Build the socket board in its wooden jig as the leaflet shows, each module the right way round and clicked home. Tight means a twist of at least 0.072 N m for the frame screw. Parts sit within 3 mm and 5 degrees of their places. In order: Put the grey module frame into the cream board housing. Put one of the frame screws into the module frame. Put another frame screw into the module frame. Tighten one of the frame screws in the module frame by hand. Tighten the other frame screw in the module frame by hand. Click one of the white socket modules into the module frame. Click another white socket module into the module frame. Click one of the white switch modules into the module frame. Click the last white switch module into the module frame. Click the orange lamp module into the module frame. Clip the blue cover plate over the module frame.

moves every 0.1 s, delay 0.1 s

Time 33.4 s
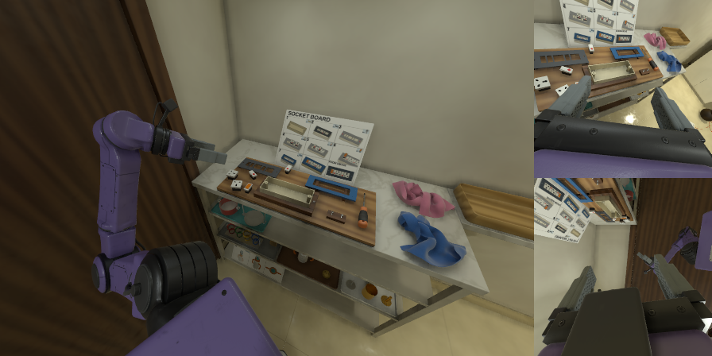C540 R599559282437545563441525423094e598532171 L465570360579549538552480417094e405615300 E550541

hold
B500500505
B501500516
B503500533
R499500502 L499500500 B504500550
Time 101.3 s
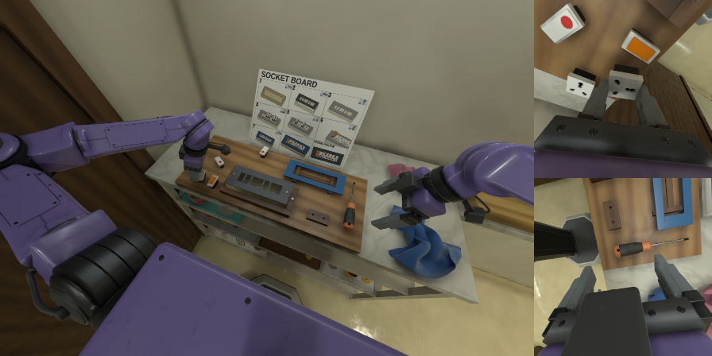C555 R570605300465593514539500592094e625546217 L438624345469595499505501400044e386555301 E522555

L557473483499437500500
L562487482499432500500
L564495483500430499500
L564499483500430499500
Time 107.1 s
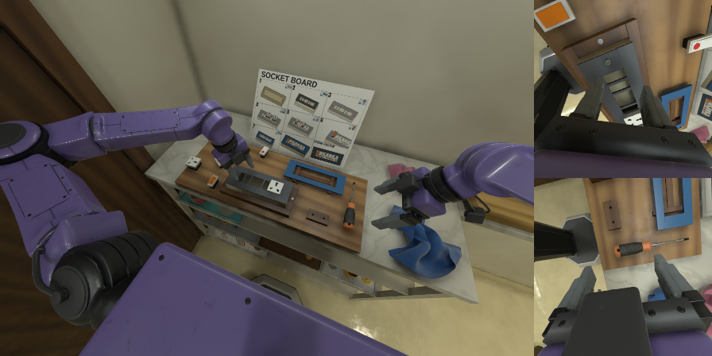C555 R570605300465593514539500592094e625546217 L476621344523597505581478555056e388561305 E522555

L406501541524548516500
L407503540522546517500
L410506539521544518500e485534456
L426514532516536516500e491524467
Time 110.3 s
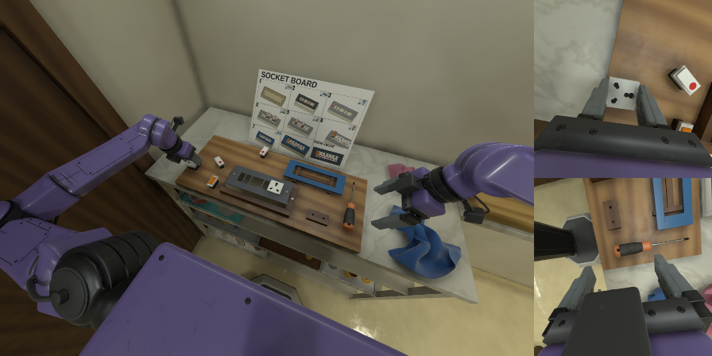C555 R570606300465593514539500592094e625546217 L427634366510594531595500469044e374583280 E522555

L550464478500465500500
L568460470500453500500
L579461464500445500500
L584465461500440500500
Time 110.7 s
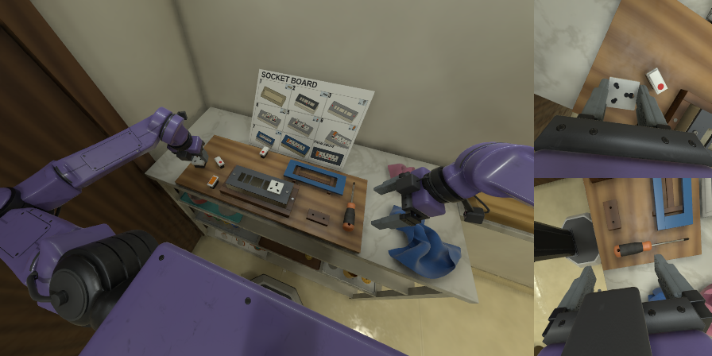C555 R570605300466593514539500592094e625546217 L442623360499594533600500504044e378573292 E522555

L585475459500439500500e572425581
L586486457500438500500e589439577
L586500457500440500500
L583510458500444499500
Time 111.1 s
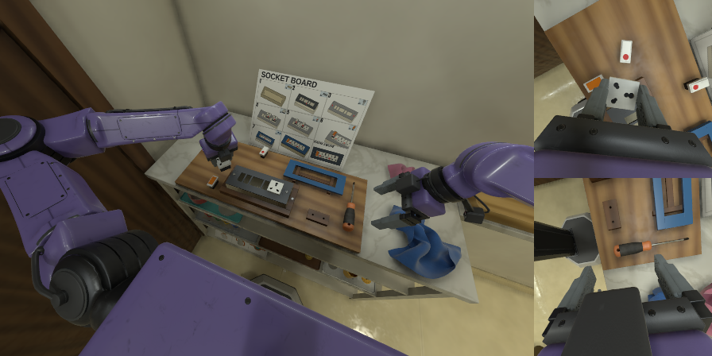C555 R570605300466593514539500592094e625546217 L464616349481594528583500556044e394555311 E522555

L567515466500456499500
L547515475500469499500
L526511486499482499500
hold
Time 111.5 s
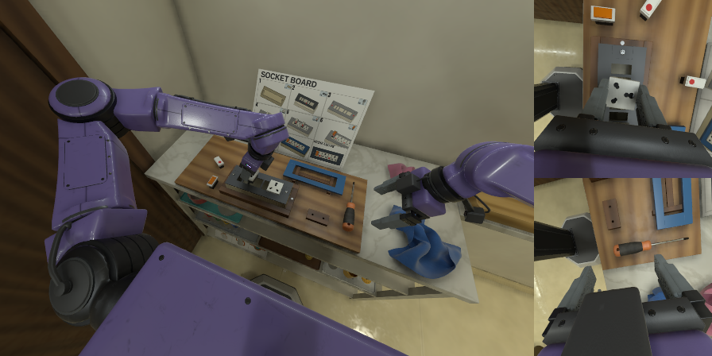C555 R570605300465593514539500592094e624546217 L485619338469594516545499589044e419550325 E522555

hold
hold
hold
L501500500
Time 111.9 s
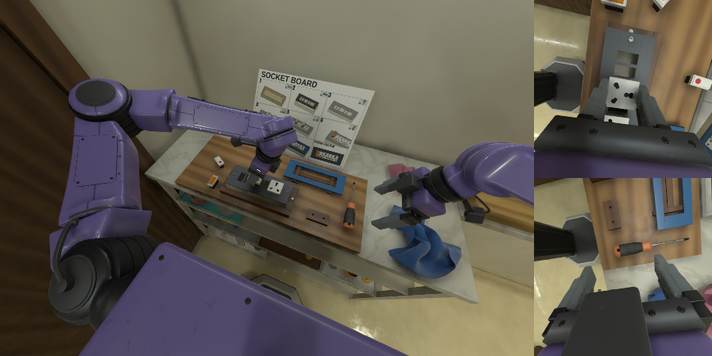C555 R570605300465593514539500592094e625546217 L489620336469594513538500593044e423551327 E522555

L501500500
L501501500
L501503500500500499500
L501506500
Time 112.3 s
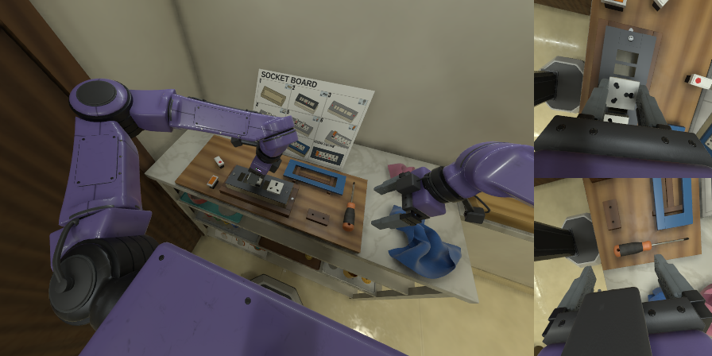C555 R570605300465593514539500592094e625546217 L489620337469594513538500593044e424552327 E522555

L501507500
L500508500
L500508500
L500508500
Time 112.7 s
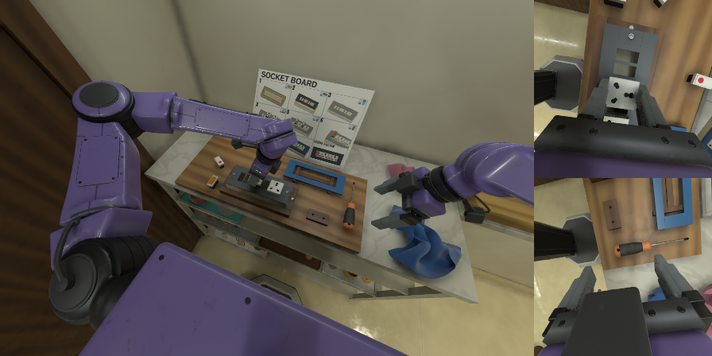C555 R570605300465593514539500592094e625546217 L489622337470594512538500593044e424553327 E522555

L500508500
L500508500
L500508500
L500508500
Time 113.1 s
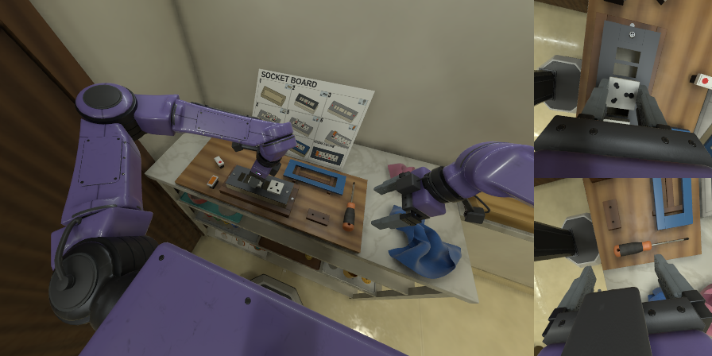C555 R570605300465593514539500592094e625546217 L489625337470595513538500593044e424554328 E522555

L500508500
L500508500
L500509500
L500511500
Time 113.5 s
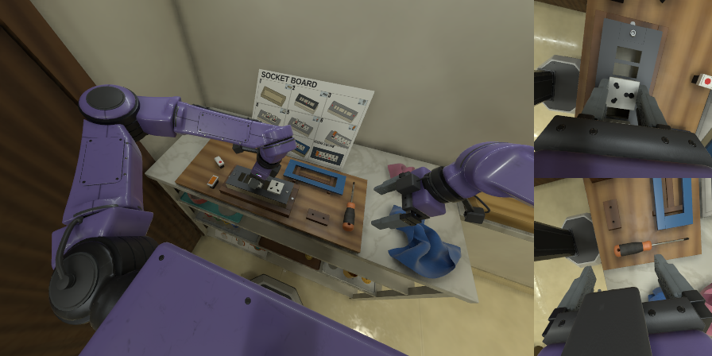C555 R570605300465593514539500592094e625546217 L489626337470594513537499593044e424555328 E522555

L500500501
hold
hold
hold
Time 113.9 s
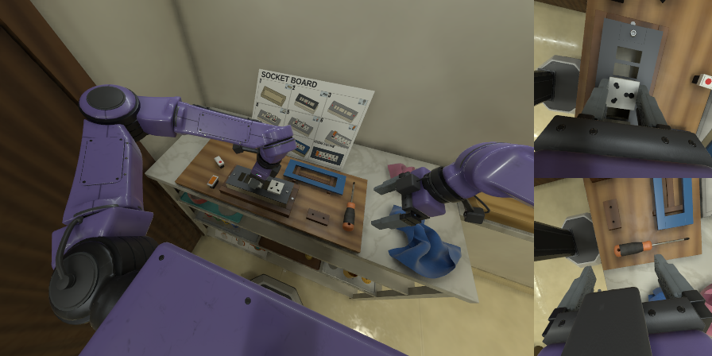C555 R570605300465593514539500592094e625546217 L489626337470594513538499593044e424555328 E522555

hold
hold
L500500500500500500510
L500500500500500500508
hold
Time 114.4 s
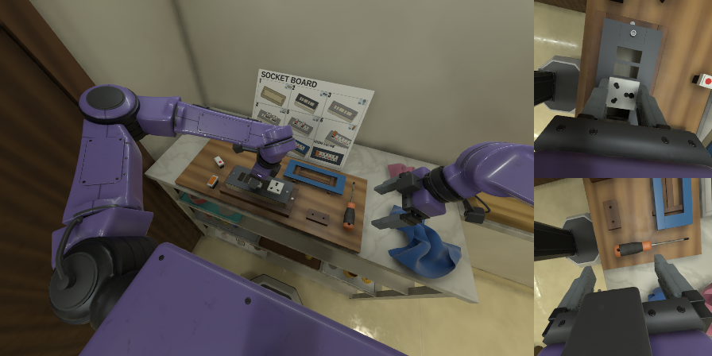C555 R570605300465593514539500592094e625546217 L489626337469594513538500593054e424555328 E522555

L500500499
L500497499
L500485500
L497474502501498498500
L489472509504492492500
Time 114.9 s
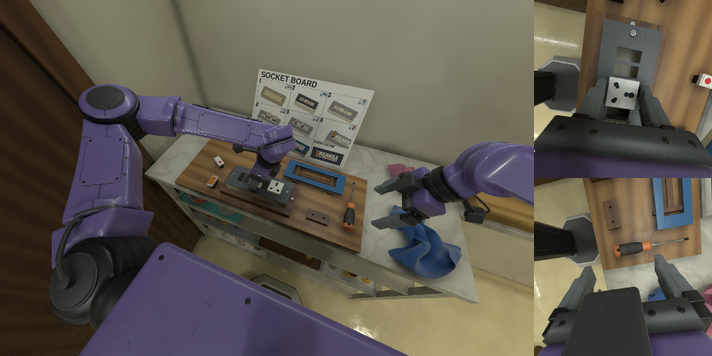C555 R570605300465593514539500592094e625546217 L489625337470594513538500593052e424553327 E522555

L477479518507484484500
L462489531509473473500
L449495542510465464504
L440499549509459458500
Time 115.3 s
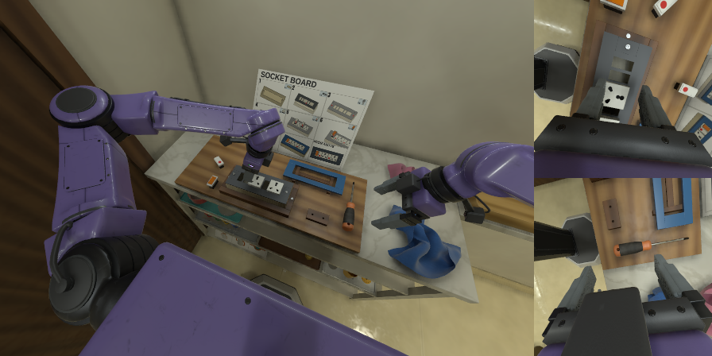C555 R570605300465593514539500592094e625546217 L484618341480597515525491596052e412554323 E522555

L437500551506456455500
L437505550502456454500
L442512546499460457500
L453524537498469466500
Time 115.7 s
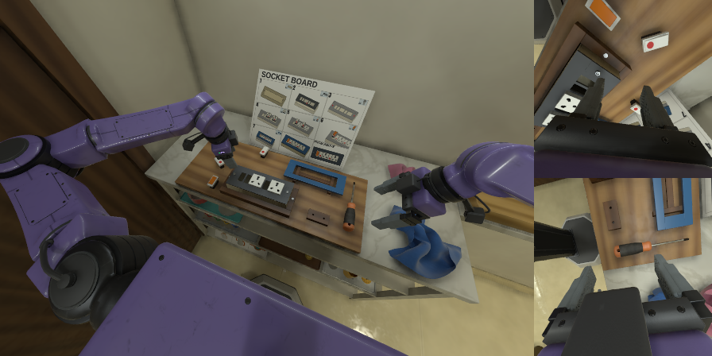C555 R570605300465593514539500592094e625546217 L465619358522595521469486594056e381570297 E522555

L467531526498479476500
L482527515499488487500
hold
L498506502500498498500
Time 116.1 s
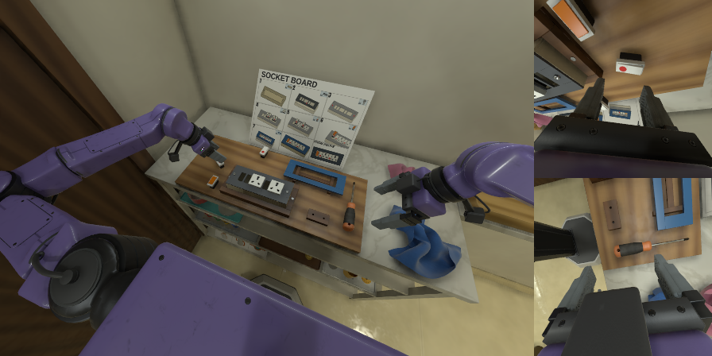C555 R570605300465593514539500592094e625546217 L454627366541587526446500584056e377573288 E522555

hold
hold
hold
L499503500500499500500
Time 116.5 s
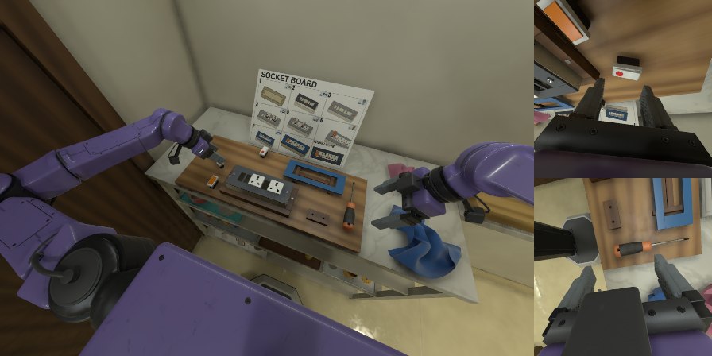C555 R570605300465593514539500592094e625546217 L454627366541587527446500584056e376573288 E522555

L499506501500497500500
L499512500500496500500
L499517500
L499517500500498500500
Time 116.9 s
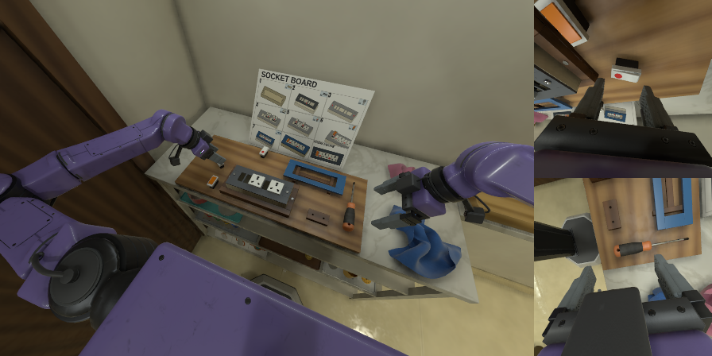C555 R570605300465593514539500592094e625546217 L454629366541587528444500583056e376573288 E522555

L499514500
hold
L500504500
hold
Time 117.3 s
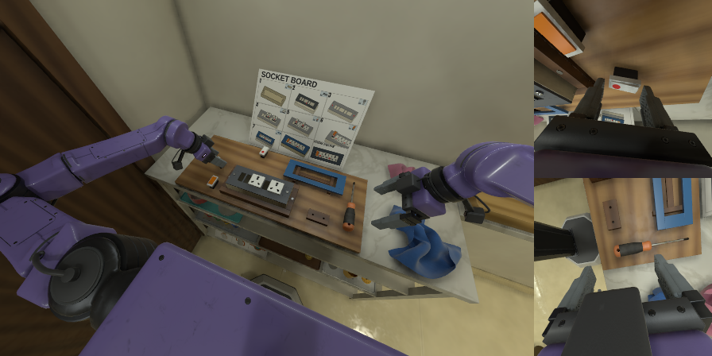C555 R570605300465593514539500592094e625546217 L453634366540587528442500582056e376574288 E522555

hold
hold
L500500500500500500476
hold
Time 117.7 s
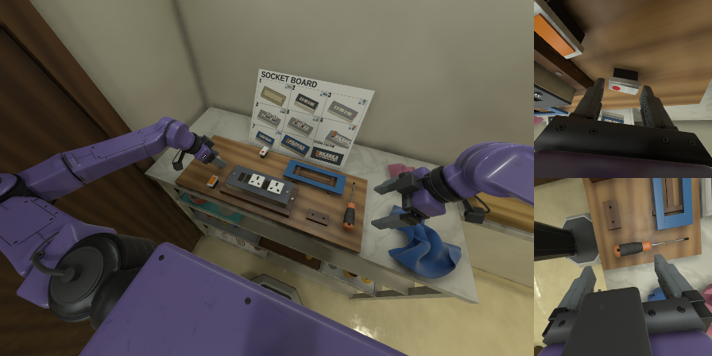C555 R570605300465593514539500592094e625546217 L453634366540587528442500582056e376574289 E522555

hold
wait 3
L500493500
L503483498500502500500
L514463491500508500500
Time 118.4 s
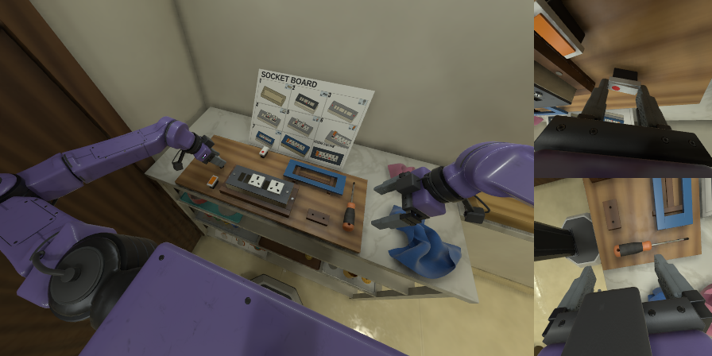C555 R570605300465593514539500592094e625546217 L453633366540587528442500582044e376574289 E522555

L529446480500517500500
L550442465500529500500
L567448452500540500500
L579466444500548500500
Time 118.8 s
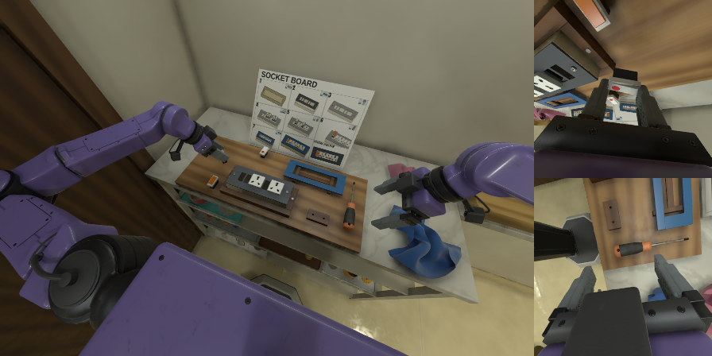C555 R570605300465593514539500592094e625546217 L465617359546587519463500593044e378572292 E522555

L583482440500551500500
L582495440499551500500
L576502442499548500500e542484552
L560510453499538499500
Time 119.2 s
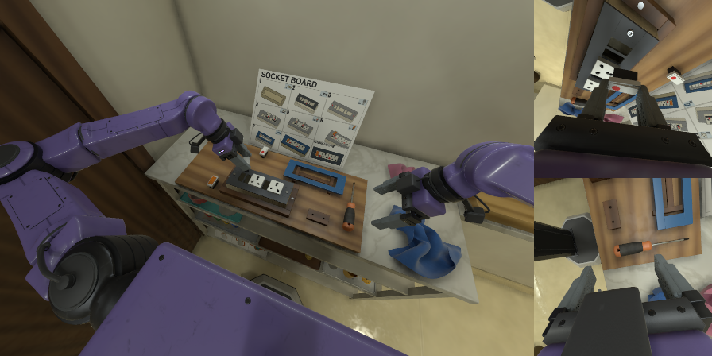C555 R570605300465593514539500592094e625546217 L486613343548587497508500600044e385567302 E522555

L542516466499527499500
L523515481
L511510491500507499500
hold
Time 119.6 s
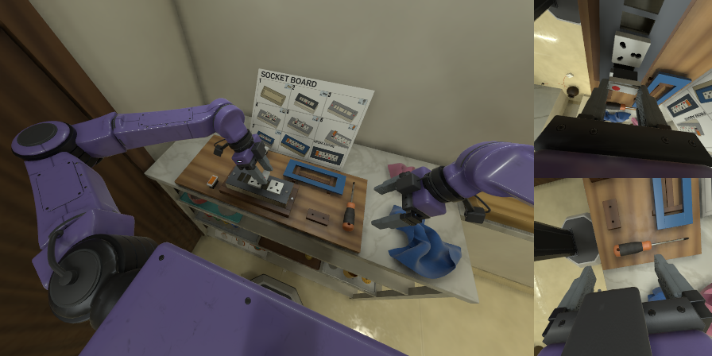C555 R570605300465593514539500592094e625546217 L499617333546587482536500593044e395565314 E522555

hold
hold
hold
L500500500500501500500
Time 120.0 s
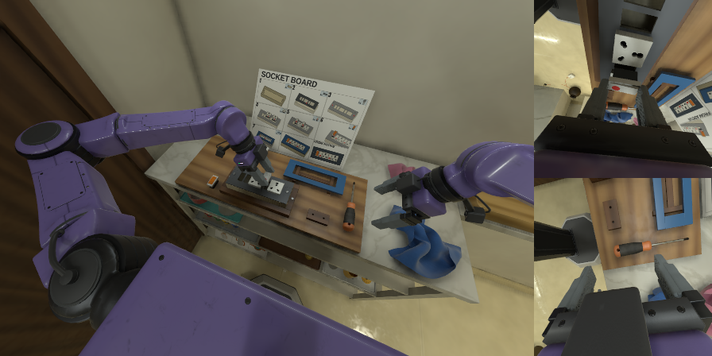C555 R570605300465593514539500592094e625546217 L500617332546587482537500593044e396565314 E522555

L500501499
L501502499501502500500
L501504499
L501505499
L500507499
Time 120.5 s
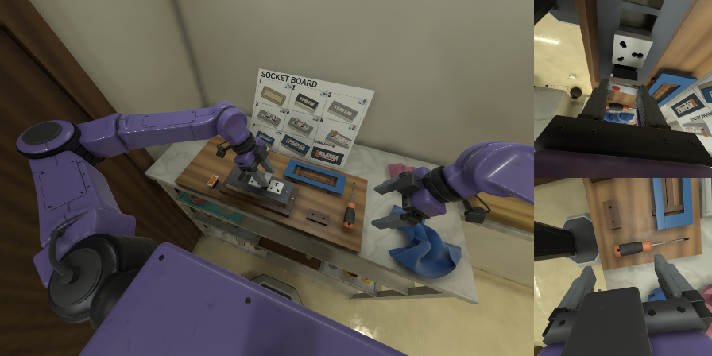C555 R570605300465593514539500592094e625546217 L500618332545587482539499592044e396565315 E522555

L500508499
L500508500
L500508500
L500508500
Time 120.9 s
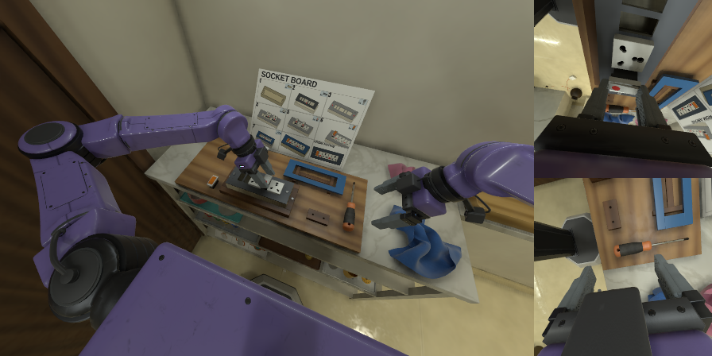C555 R570605300465593514539500592094e625546217 L500620332545587482539499592044e396565315 E522555

L500508500
L500508500
L500509500
L501509500
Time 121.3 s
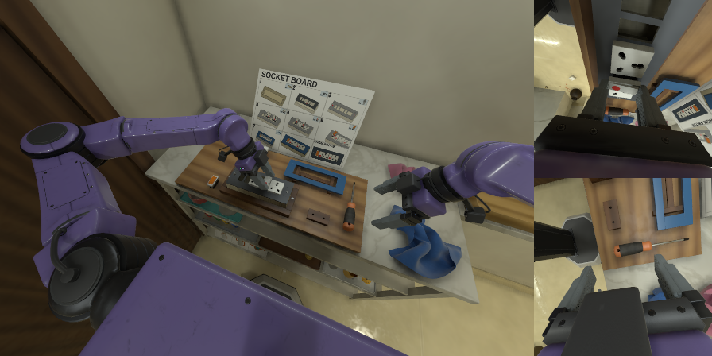C555 R570605300465593514539500592094e625546217 L500622332545587482539499592044e397566315 E522555

L501509500
L501509500
L501509499
L501510499
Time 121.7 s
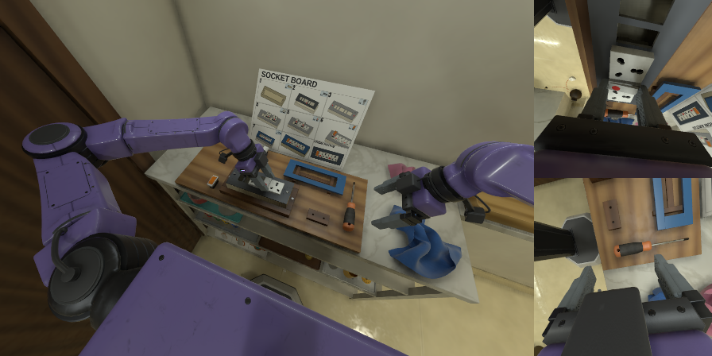C555 R570605300465593514539500592094e625546217 L500625332545587482539499592044e397567315 E522555

L501512499
L501513499
L501512500
L501500500
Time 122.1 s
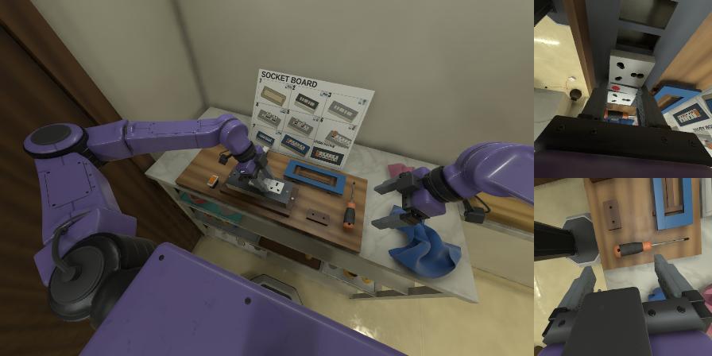C555 R570605300465593514539500592094e625546217 L500626332546587482539499592044e397567316 E522555

hold
hold
hold
hold
